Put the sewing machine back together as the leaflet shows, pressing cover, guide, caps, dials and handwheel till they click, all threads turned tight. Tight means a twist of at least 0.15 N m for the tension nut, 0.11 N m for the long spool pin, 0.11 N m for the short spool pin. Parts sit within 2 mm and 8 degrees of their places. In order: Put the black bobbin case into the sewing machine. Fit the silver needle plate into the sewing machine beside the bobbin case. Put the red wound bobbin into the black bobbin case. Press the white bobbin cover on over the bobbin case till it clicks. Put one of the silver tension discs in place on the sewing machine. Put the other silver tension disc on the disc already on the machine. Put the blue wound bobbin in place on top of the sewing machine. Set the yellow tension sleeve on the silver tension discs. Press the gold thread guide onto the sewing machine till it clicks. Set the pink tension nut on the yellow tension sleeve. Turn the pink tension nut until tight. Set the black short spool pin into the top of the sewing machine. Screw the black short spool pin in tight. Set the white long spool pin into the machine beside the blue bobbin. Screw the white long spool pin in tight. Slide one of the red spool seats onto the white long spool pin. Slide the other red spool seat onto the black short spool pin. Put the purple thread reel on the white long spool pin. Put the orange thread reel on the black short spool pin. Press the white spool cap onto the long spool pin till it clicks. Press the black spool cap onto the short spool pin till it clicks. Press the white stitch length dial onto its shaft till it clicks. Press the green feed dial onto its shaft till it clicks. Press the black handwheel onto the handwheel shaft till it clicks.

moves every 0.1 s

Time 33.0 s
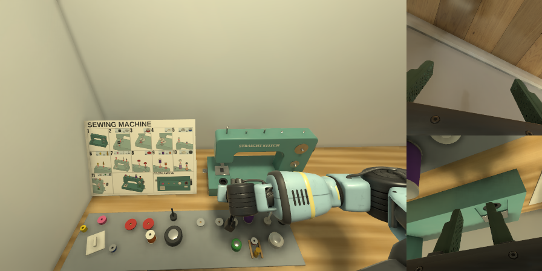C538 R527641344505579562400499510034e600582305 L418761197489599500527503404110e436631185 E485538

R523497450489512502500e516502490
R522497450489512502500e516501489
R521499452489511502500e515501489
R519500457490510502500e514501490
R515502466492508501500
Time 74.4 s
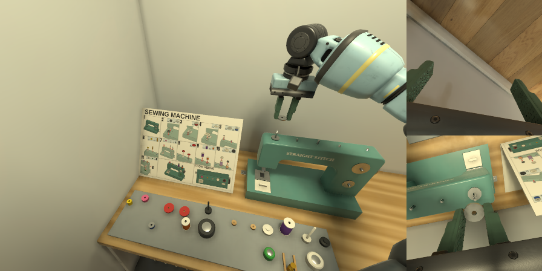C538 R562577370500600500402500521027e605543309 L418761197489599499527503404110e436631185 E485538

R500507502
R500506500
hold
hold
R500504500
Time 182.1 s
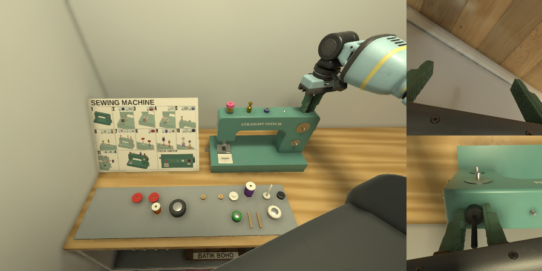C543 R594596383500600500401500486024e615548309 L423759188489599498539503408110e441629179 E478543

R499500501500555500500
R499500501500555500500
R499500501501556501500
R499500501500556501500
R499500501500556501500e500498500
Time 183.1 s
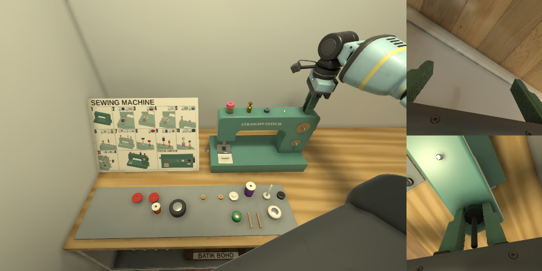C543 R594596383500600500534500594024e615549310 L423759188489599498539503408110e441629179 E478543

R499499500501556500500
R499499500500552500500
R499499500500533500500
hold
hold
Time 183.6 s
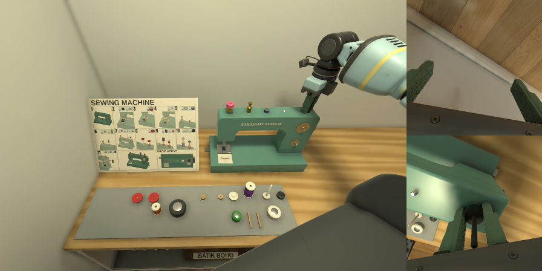C543 R593596383500600500581500558024e615549309 L422759188489599498539503408110e441629179 E478543

R499499500500500500500
R499499500500500500510
hold
hold
hold
R501501500500496500500
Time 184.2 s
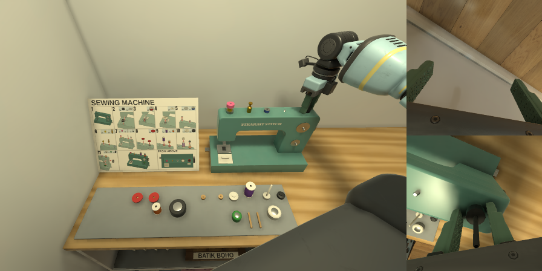C543 R593596383500600500581500558034e615549310 L423759188489599498539503408110e441629180 E478543

R501501500500477500500
R501500500500457500500
R500500500500447500500e501497499
R500500500500444500500
R500500500500444500500
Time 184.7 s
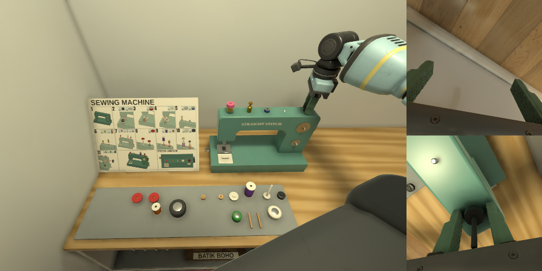C543 R594596383500600500521500598034e615548309 L423759188489599498539502408110e442629178 E478543

R500499500500444500500
R500500500500444500500
R500500500500444500500e500497500
R500500500501444500500
R500500500501445500500
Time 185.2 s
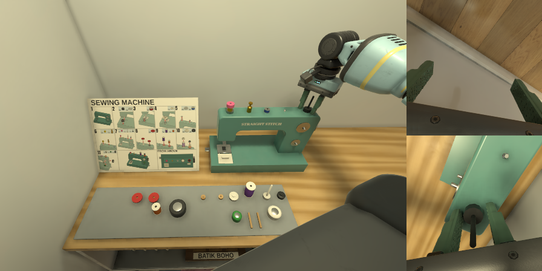C543 R593595383500600500427500569034e616547309 L423759188489599498539503408110e441629179 E478543

R500501500500444499500
R500500500500444499500
R500500500500444500500
R500500500500444500500e500497500
R500500500500445500500
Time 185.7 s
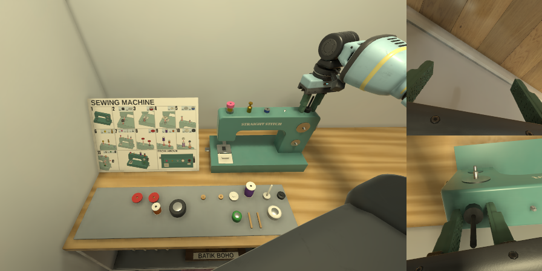C543 R594596383500600500404500473034e615548309 L423759188489599498539502408110e441629179 E478543

R500499500500445500500
R500500500500444499500
R500500500500444500500
R500500500500444500500e500497500
R500500500500444500500
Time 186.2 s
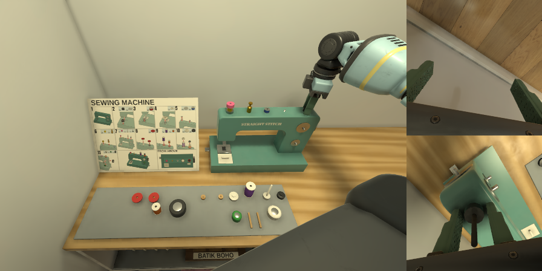C543 R593596383500600500473500404034e615548309 L423759188489599498539502408110e441629179 E478543

R500500500501444500500
R500501500501444500500
R500500500501445500500
R500500500500445499500
R500500500500444499500e500497500
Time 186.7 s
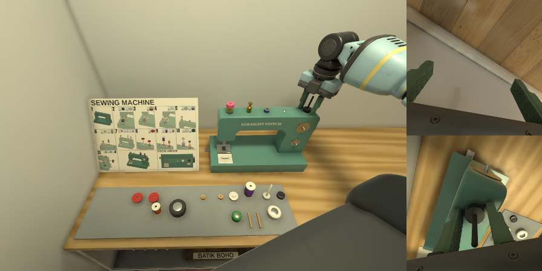C543 R593596383500600500568500427034e615548309 L423759188489599498539503408110e441629179 E478543

R500500500500444500500
R500499500500444500500
R501500500500448500500
R500500500500467500500
hold
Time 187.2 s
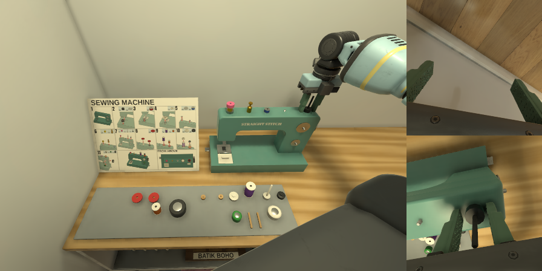C543 R594596383500600500600500508034e615548309 L423759188489599498539503408110e441629179 E478543

R500500500500498500500
R500500500500500500482
hold
hold
hold
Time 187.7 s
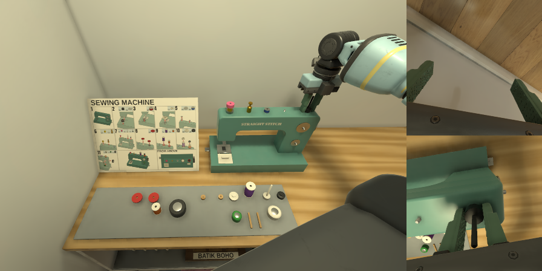C543 R594596383500600500600500510025e615548309 L423759188489599498539503408110e441629179 E478543

R499500500500504500500
R499500500500522500500
R499500500500542500500e501498498
R499500500500552500500
R499500500500554501500
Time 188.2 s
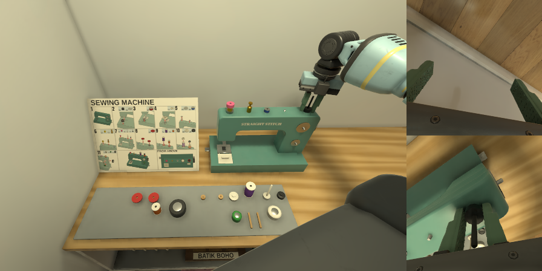C543 R594595383500600500592500460025e615547309 L423759188489599498539503408110e441629179 E478543

R499500500500554501500
R499500500500554500500
R499500500500555500500e500498500
R498500500500555501500
R498500500500554501500
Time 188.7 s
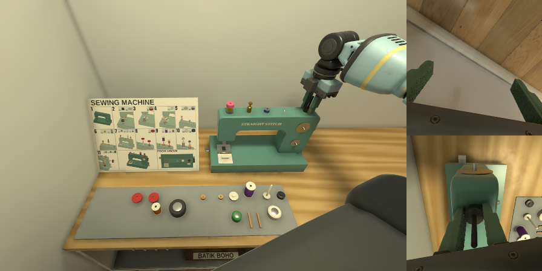C543 R594596383500600500516500401025e616547309 L423759188489599498539503408110e441629179 E478543

R499500500500554501500
R499500501500554501500
R499500501500554501500e500498500
R498500501500554500500
R499500501500554500500
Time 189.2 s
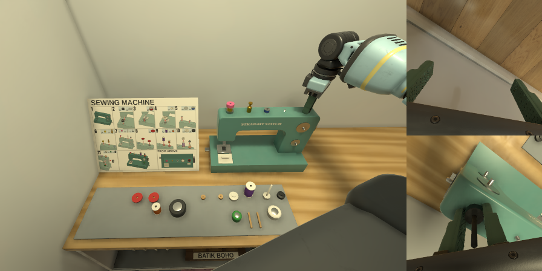C543 R594596383501600500426500432025e615547309 L423759188489599498539503408110e441629179 E478543

R499500501500554501500
R499500501500554501500
R499500501500554501500e500498500
R499500501500554501500
R499500501501554501500
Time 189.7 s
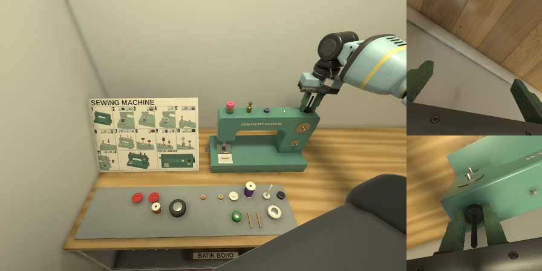C543 R594596383500600500403501525025e615548310 L423759188489599498539503408110e441629179 E478543

R499500501501554501500
R499499501500554501500
R499499501500554501500e500498500
R499499501500554501500
R500499501500554500500
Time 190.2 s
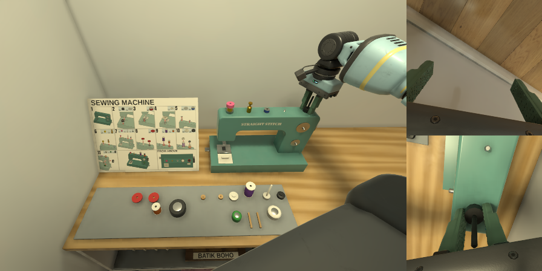C543 R594596383500600500468501595025e615548309 L423759188489599498539503408110e441629179 E478543

R500499501501554500500
R500499501501551500500
R500499500500533500500
R500499500500514500500
hold
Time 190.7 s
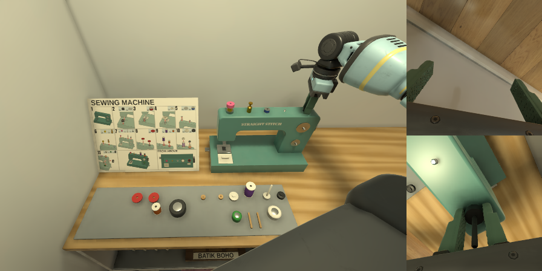C543 R593596383500600500534500594025e615549309 L423759188489599498539503408110e441629179 E478543

hold
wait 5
R501499500500501500510
hold
hold
hold
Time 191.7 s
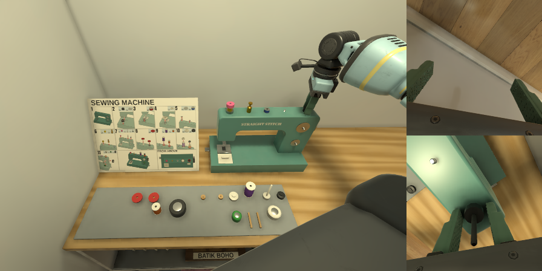C543 R594595383500600500535500594035e615549309 L423759188489599498539503408110e441629179 E478543

R500497500
R500490500
R500482500e500490499
R500474500e498489501
R499470498500499500500e498490501
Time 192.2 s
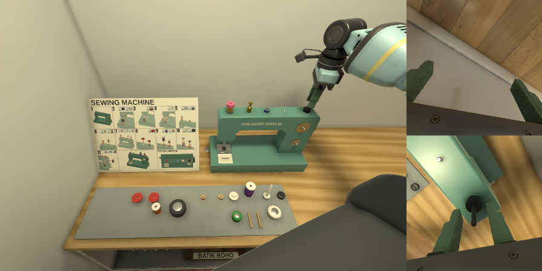C543 R594587383500600500535500594035e615546310 L423759188489599498539503408110e441629179 E478543

R497471496500498500500
R495475490500493500504
R491480482500486500500
R487488474500480500500
R484497470500476500500
